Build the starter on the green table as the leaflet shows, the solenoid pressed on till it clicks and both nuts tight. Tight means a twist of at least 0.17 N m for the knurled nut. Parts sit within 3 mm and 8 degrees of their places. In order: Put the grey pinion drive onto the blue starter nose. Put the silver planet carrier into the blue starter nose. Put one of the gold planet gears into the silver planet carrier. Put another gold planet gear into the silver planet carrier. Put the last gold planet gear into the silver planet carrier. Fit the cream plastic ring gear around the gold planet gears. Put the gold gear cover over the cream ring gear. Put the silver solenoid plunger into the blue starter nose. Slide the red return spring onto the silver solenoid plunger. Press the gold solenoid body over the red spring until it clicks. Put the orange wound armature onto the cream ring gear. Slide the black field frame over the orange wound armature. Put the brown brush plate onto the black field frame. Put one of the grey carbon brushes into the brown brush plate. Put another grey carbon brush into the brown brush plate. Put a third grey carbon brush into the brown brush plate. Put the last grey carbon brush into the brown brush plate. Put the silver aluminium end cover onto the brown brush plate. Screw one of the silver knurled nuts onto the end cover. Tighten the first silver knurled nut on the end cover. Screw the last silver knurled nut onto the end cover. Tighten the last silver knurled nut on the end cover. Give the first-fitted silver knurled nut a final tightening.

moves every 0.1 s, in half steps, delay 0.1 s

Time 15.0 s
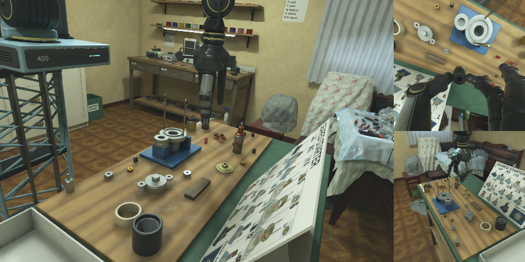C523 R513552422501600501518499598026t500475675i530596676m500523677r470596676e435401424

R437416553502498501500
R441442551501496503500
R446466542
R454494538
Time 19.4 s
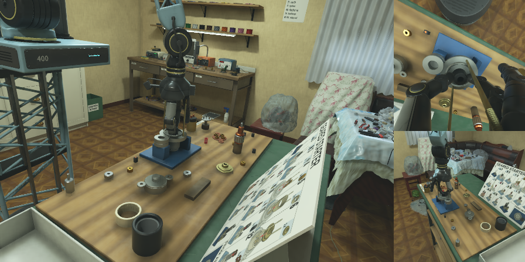C523 R489582441501600503514497599026t500476674i530595676m500525677r470595676e445405431

Rt500483502i500517491m500513501r500517491
Rt500480502i500517490m500515501r500517490
Rt500478503i500516489m500517502r500516489
Rt500477504i500514489m500518503r500514489
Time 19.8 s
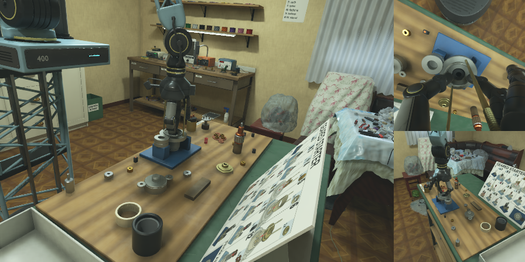C523 R490581442501600503514496599031t500473673i530611667m500527676r470611667e445405431

Rt500476504i500511492m500519503r500511492
Rt500474504i500507495m500520503r500507495
Rt500473504m500521503
Rt500471504m500522504
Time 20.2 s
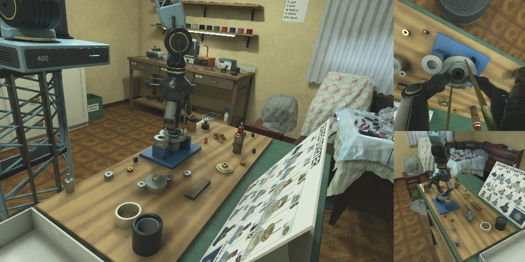C523 R490581442502600503513496599036t500471673i530624657m500529676r470624657e444405431

Rt500471504m500514503
Rt500470504m500493500
Rt500470504i500500499m500488499r500500499
Rt500469504m500489499
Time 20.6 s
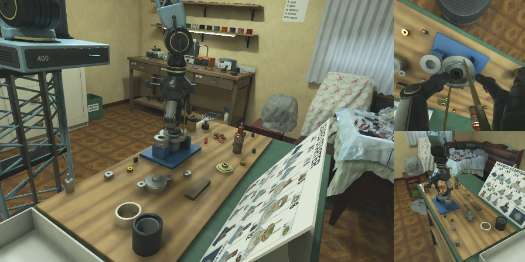C523 R490581443502600503513497599054t500467674i530624657m500544679r470624657e445405433

Rt500469503i500501499m500494499r500501499
Rt500469503
Rt500469503i500503497r500503497
Ri500504496r500504496
R497508486
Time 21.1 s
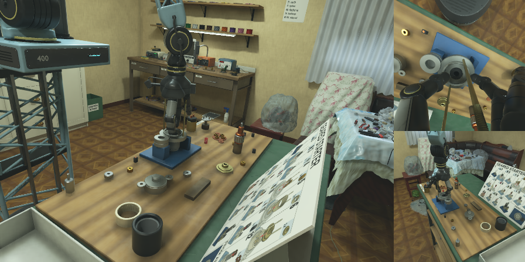C523 R490581443501600503513497599047t500466674i530621660m500536678r470621660e445405433

R497490486t500468503
R497462486
R500424493t500476502e438454498
R506392513t500511499e420438513
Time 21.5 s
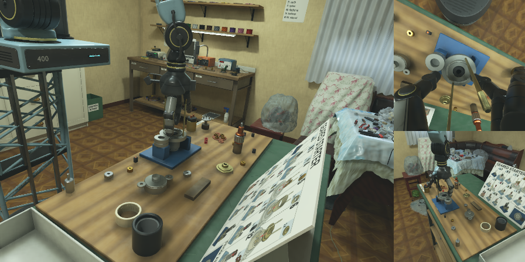C523 R489576441501600503514497599072t500440678i530621660m500536678r470621660e441403432

R516382543t500522498
R527392563t500521498
R542422589t500513498
R553454609
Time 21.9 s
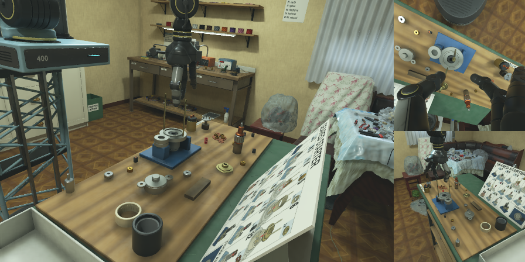C523 R494553450502600503514497599055t500458676i530621660m500536678r470621660e426391437

R557492618t500503500
R556518620
R553538618502502501500
R553552614
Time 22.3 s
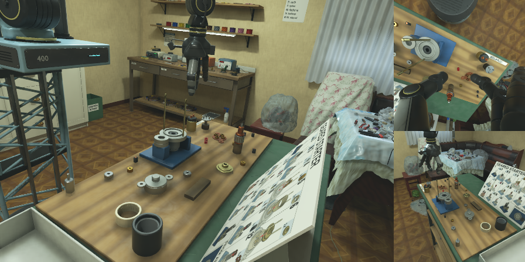C523 R505552474501600503514497599051t500462676i530621660m500536678r470621660e433393447

R552564608
R549572604
R546580598
R540584589
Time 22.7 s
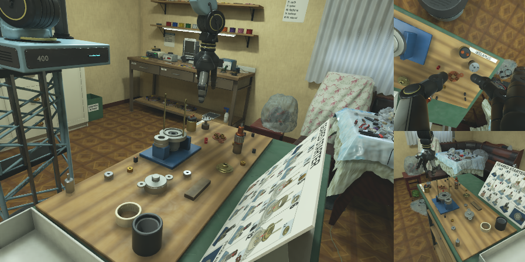C523 R515566496500600503515497599051t500462676i530621660m500536678r470621660e449404459

R530578570
R522566548
R512546526501500498500
R507530511
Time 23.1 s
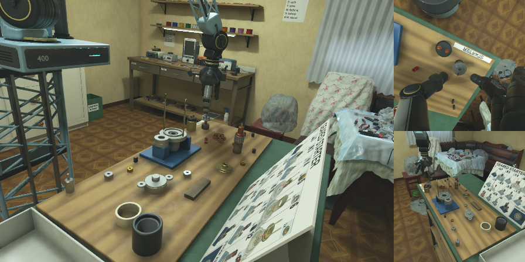C523 R521581509500600503515497599051t500462676i530621660m500536678r470621660e462417470

R503516502
R502510501
hold
hold
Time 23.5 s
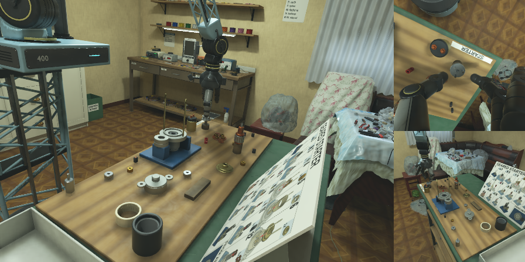C523 R522585510500600503515497599051t500462676i530621660m500536678r470621660e465421471

hold
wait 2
R497514498500498500500
R498528496
R498538496500498500500
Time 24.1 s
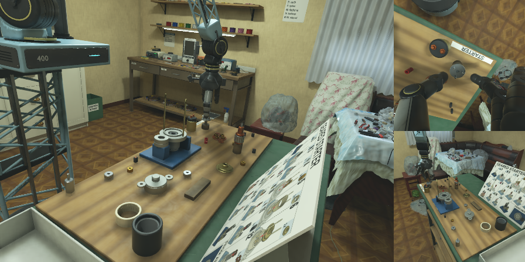C523 R522586510500600503514497599051t500462676i530621660m500536678r470621660e465421472

R501534498
R498526499
R498518499
R498510499
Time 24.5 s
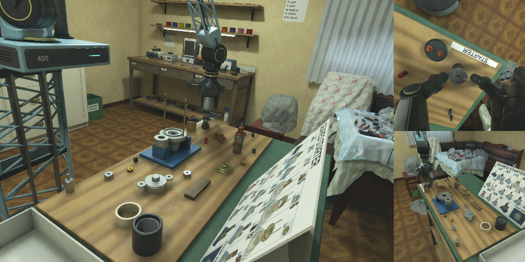C523 R521593509500600503513497599051t500462676i530621660m500536678r470621660e469426473

R501506498
hold
hold
hold
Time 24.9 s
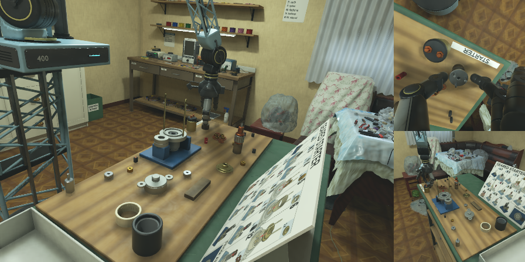C523 R522594509500600503513497599051t500462676i530621660m500536678r470621660e469427473

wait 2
Rt500502500i500504497m500498500r500504497
Rt500505500m500495500
Rt500505500
Rt500505500m500495500
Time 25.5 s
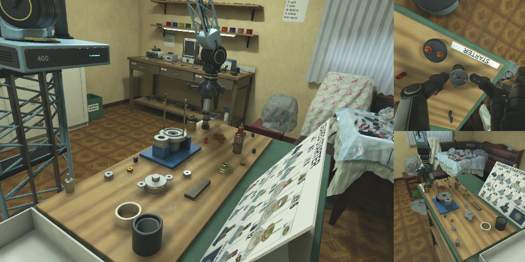C523 R522594509500600503513497599045t500464676i530624658m500533678r470624658e469427473

Rt500505500m500495500
Rt500505500m500495500
Rt500502499m500497499
Rt500506498i500496504m500491497r500496504
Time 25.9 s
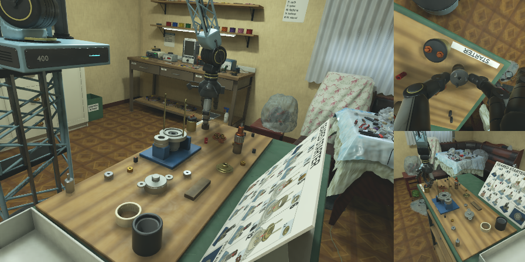C523 R522594509500600503513497599039t500468676i530625657m500530678r470625657e469427473

Rt500510497i500493506m500484495r500493506
Rt500512497i500493506m500482495r500493506
Rt500512497i500492506m500482495r500492506
R500496500i500492506r500492506
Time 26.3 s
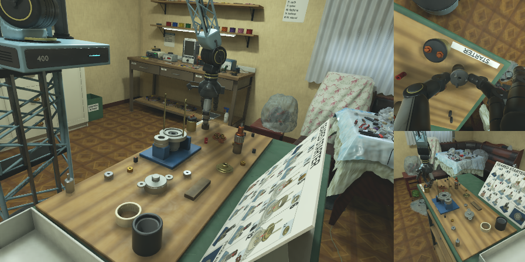C523 R522594509500600503513497599036t500469676i530617663m500529678r470617663e469427473

R500482500i500492506r500492506
R498462499i500492505r500492505
R493438489i500492505r500492505
R486422473i500493504r500493504
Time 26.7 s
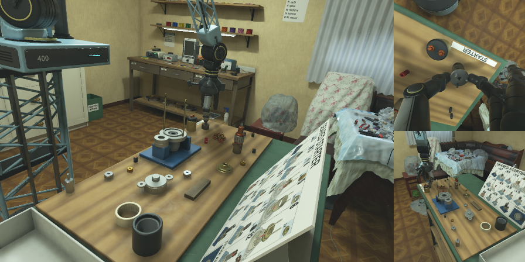C523 R521589509501600503513497599036t500469676i530608670m500529678r470608670e468424472

R475414445i500492504r500492504
R462416416
R453424399i500494503r500494503
R452432394i500494503r500494503
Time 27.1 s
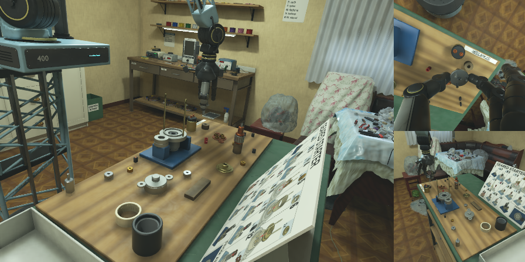C523 R516572497501600503513497599036t500469676i530600674m500529678r470600674e457411463

R450440393
R449444390
R447450386e427454447
R446454384
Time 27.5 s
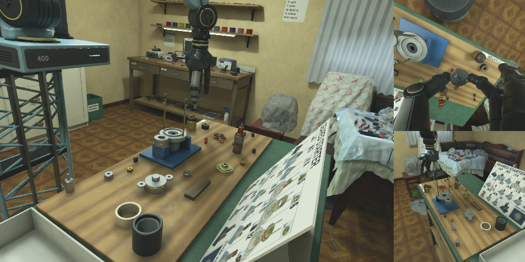C523 R504559472501600504513496599036t500469676i530595676m500529678r470595676e438396447

R446462384
R446472384
R449500390
R456528406
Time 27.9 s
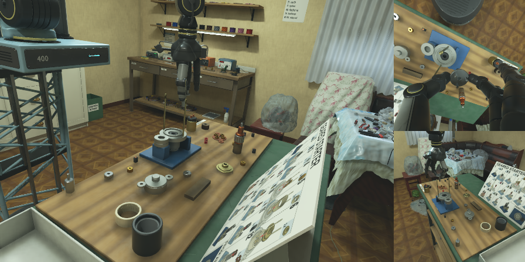C523 R494553451501600504513496599036t500469676i530595676m500529678r470595676e427391439

R474554442
R492562479
R500552500
R501534503
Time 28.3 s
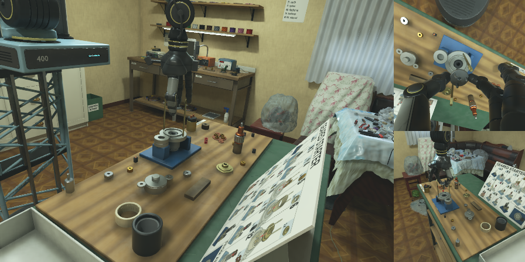C523 R490565442500600504513496599036t500469676i530595676m500529678r470595676e431396431

R498516499
R500508500
R502504501
hold
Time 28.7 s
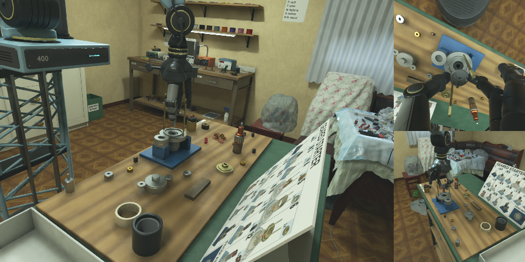C523 R490568442500600504513496599036t500469676i530595676m500529678r470595676e434397431

hold
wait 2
R498514499503504499500
R498528499504506500500
R498538499504504500500
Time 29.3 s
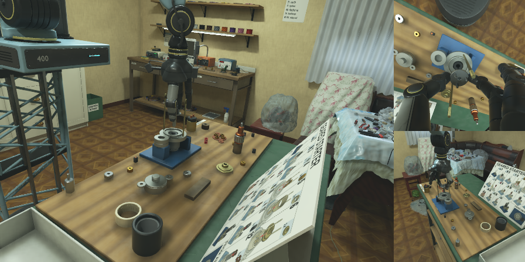C523 R490568442501600504514496599036t500469676i530595676m500529678r470595676e434398431

R500538500
R497536501
R500532500
R500526500
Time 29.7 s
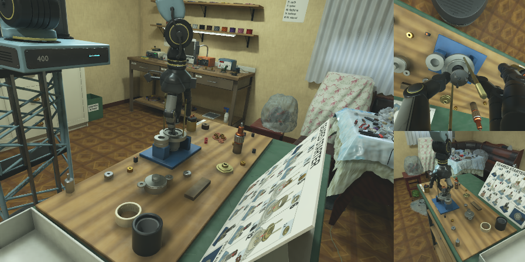C523 R490576441501600506516494599036t500469676i530595676m500529678r470595676e440403428

R500522500
R498516499
R500514500
R499514502
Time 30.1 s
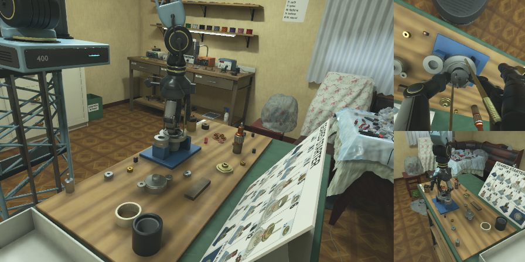C523 R490580441501600505516495599036t500470675i530595676m500529678r470595676e443405429

hold
hold
R499494502
R499476502
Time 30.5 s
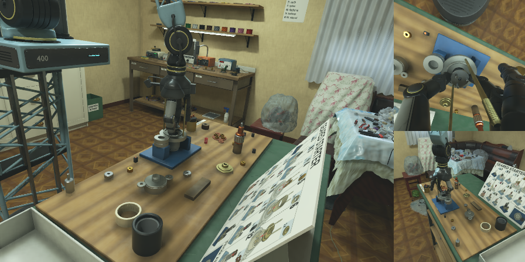C523 R490580441501600504516495599036t500470675i530595676m500529678r470595676e443404430

R500456500
R498446499
R500454500
R500468500
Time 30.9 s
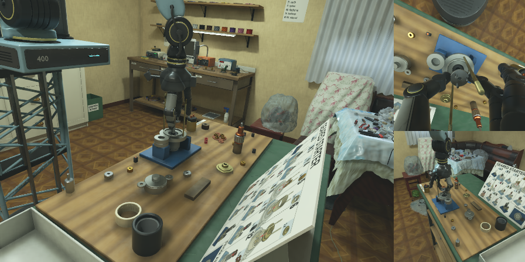C523 R490573441501600506516494599036t500470675i530595676m500529678r470595676e437400429

R500480500
R500486500
hold
hold
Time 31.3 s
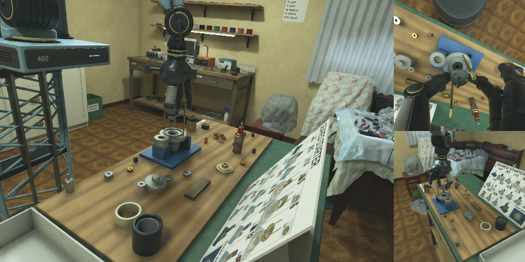C523 R490568442501600506516494599036t500470675i530595676m500529678r470595676e433398429

hold
hold
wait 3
R499516497503500499500
R499532495504500500500
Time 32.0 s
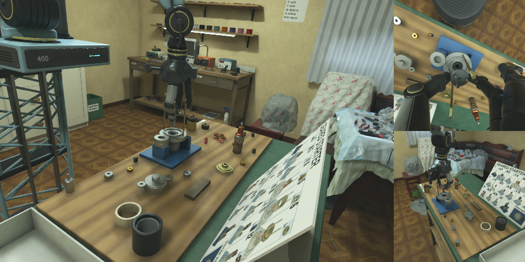C523 R490568442501600506516494599036t500470675i530595676m500529678r470595676e433398428

R499540495504500500500
R501538498
R500534500
R500530500
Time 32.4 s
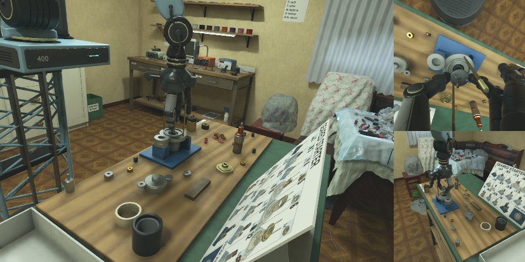C523 R490575441501600509516491598036t500470675i530595676m500529678r470595676e438402425

R500526500
R498522499
R498514499
R500516500
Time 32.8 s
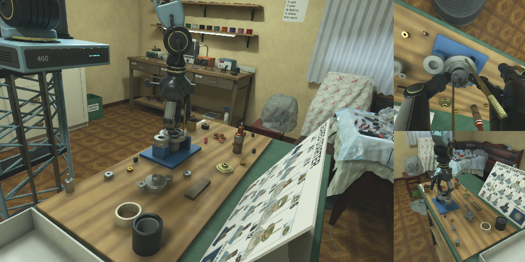C523 R490580441501600508516492598036t500471675i530595676m500529678r470595676e442405425

hold
hold
hold
R499496502
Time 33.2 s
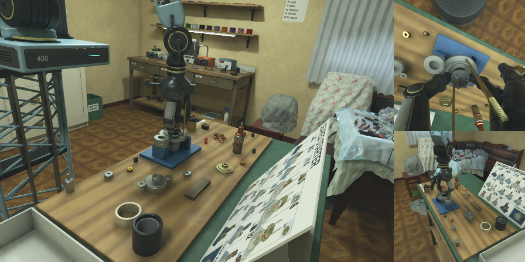C523 R489580441501600507516493598035t500472674i530595676m500530678r470595676e442405426

R500474504t500508499m500490497
R500450500t500508499m500492498
R498444499t500508499m500492498
R500456500t500507499
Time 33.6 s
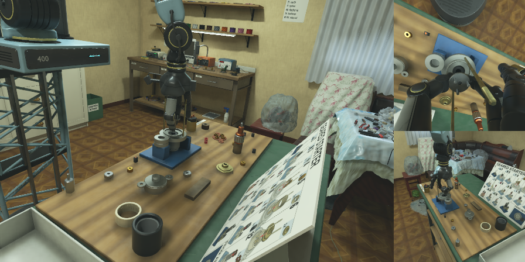C523 R489576441501600508516492598010t500480673i530595676m500513674r470595676e438403425

R500468500t500507499m500491498
R500480500m500490497
R500488500t500507498m500489496
Rm500488496
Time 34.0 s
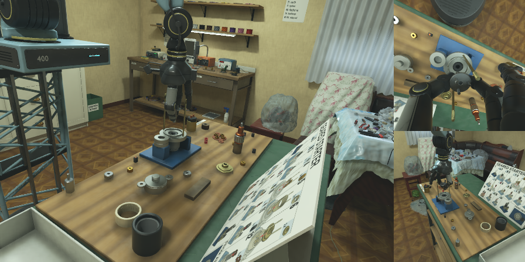C523 R489568441501600508516492598009t500482674i530595676m500514675r470595676e432398425

R500498500t500507498
hold
hold
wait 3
R501508503497506501500
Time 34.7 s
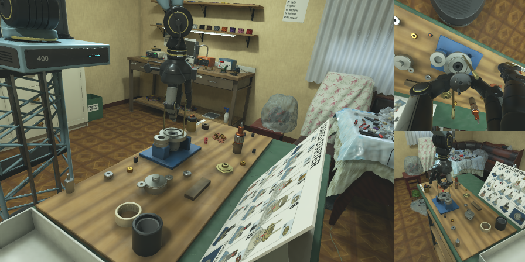C523 R489568441501600509516491598009t500482674i530595676m500514675r470595676e432398425

R500520504496512500500
R501534505
R501542503497504501500
R498542499
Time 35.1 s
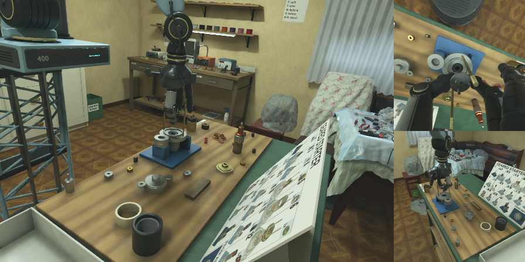C523 R490573442501600507521493597009t500482674i530595676m500514676r470595676e436400428

R500538500
R499528502
R500518500
R500510500
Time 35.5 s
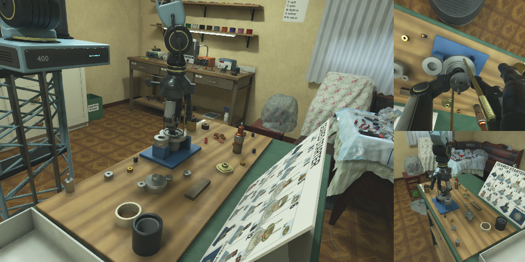C523 R490580442501600506522494597009t500482674i530595676m500514676r470595676e443405429

R500506500
hold
hold
R498500499
hold
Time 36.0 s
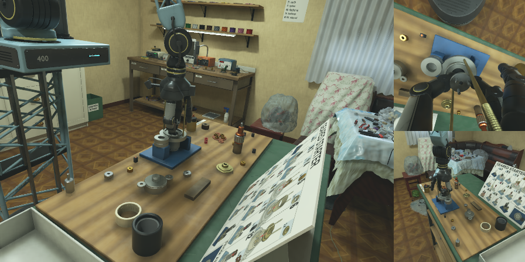C523 R490581442501600506522494597009t500482674i530595676m500514676r470595676e444406429

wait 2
R500500500t500504499m500494498
Rt500499500m500499500
Rm500501500
Rt500499500
Rt500499500
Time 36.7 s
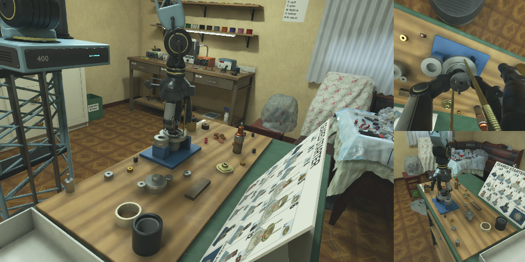C523 R489581441501600506522494597012t500481674i530595676m500516676r470595676e444406429

Rm500501500
Rt500495500i500502499m500505500r500502499
Rt500489501i500515492m500512501r500515492
Rt500483501i500520488m500518501r500520488
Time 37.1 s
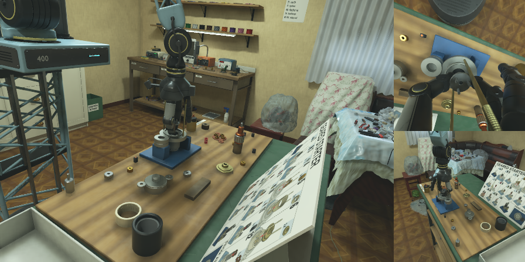C523 R489581441501600506522494597015t500479675i530595676m500518676r470595676e444406429

Rt500479500i500520487m500520501r500520487
Rt500477501i500516489m500513501r500516489
Rt500477501i500511492m500512502r500511492
Rt500477502i500507495m500502501r500507495
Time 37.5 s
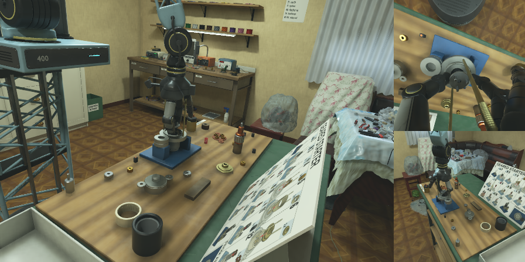C523 R490581442501600506522494597043t500470673i530617663m500536677r470617663e444405429

Rt500477502m500499500
Rt500477503i500501499m500497500r500501499
R499502490t500476504i500502498r500502498
Rt500475504
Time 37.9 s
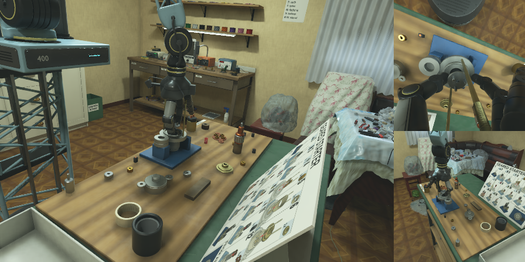C523 R490581443501600506522494597048t500466673i530623659m500538678r470623659e444405429

R497500489t500475504
Rt500474504
hold
Rt500489502
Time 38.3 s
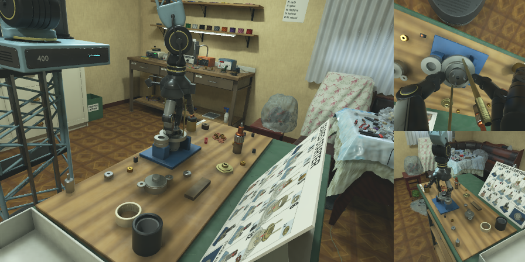C523 R490580442501600506522494597058t500456676i530623659m500537678r470623659e443405429

Rt500491502
Rt500493501
R496506495t500494501
Rt500494501
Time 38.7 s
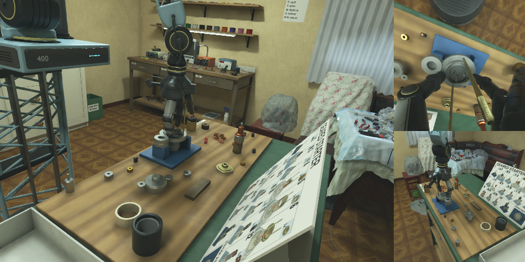C523 R490580442501600505521495598057t500457676i530623659m500537678r470623659e443405430

Rt500495501
hold
Rt500496501
Rt500497501
R495494497
R497476498t500498500
R496446500t500498500
R497414501t500503499
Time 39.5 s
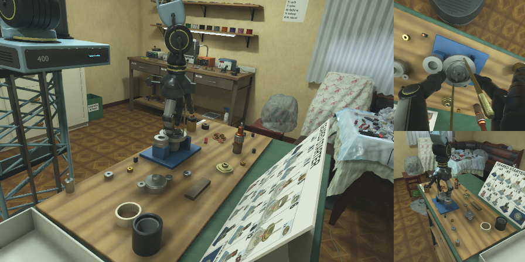C523 R490578441501600505521495598057t500456677i530623659m500537678r470623659e441404429

R500390500t500505499e414438511
R500376500e404436519
R500384500e412444522
R498408499
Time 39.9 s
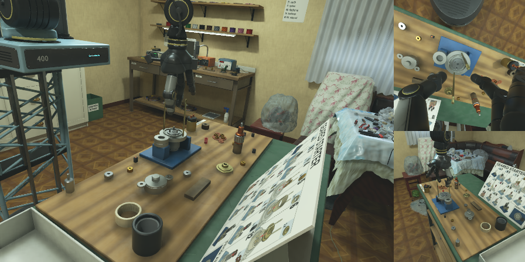C523 R490558441501600505522494597054t500460676i530623659m500537678r470623659e425392432

R500444500
R502476501
hold
hold
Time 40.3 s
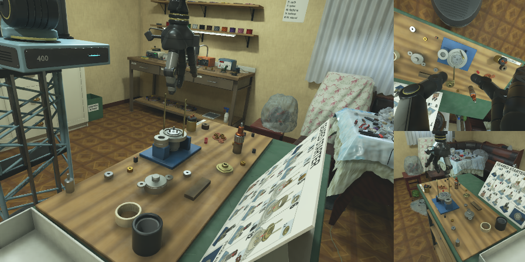C523 R490544442501600506522494597053t500461676i530623659m500537678r470623659e415386435

hold
Rt500498501m500503501
Rt500485505m500516504
Rt500465505m500533504
Rt500453500m500545500
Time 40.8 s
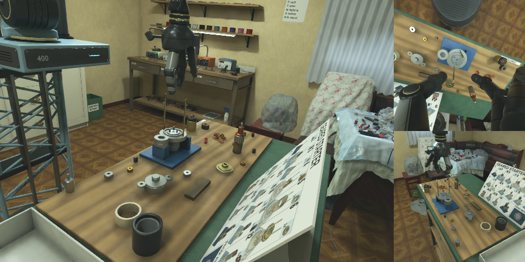C523 R490544442501600506522494597061t500457677i530623659m500541680r470623659e415386435

Rt500461496m500534497
Rm500523495
Rt500488496
hold
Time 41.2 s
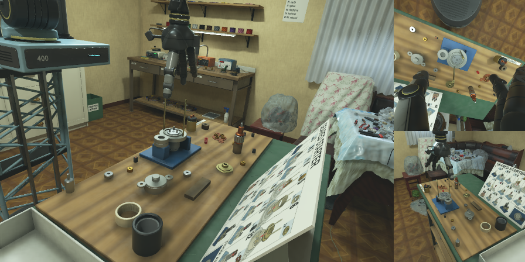C523 R490544442501600506522494597149t500413678i530623659m500585680r470623659e415386435

hold
R493488491500488500500t500503499i500502498m500496500r500502498
R485480479498474499500t500507500m500492500
R466498456497460501500t500510499m500490500
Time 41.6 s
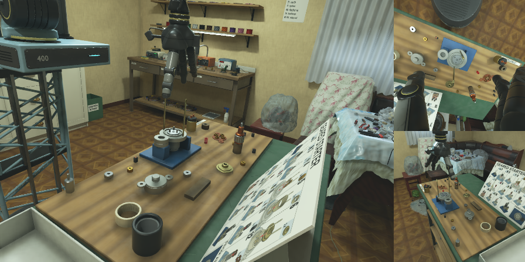C523 R489544441501600506519494598152t500408676i530623659m500589678r470623659e414386434

R451528438497450501500t500510500m500490500
R444560427497446501500t500510500m500490500
R440578424496450500500t500508500m500489500
R441590427496456500500t500507500m500489500
